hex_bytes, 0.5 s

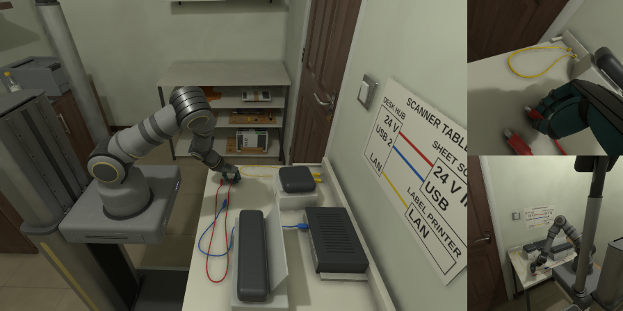R -27 700 773, 0 100 8, 100 0 6, 6, tips 13 31 104, 20 50 105, 6 51 104. Base. Camera 1494, -1 59 81, 100 2 0

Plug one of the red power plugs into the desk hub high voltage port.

8267FD676800800800FFF80B7F0803800800800800800800800800800
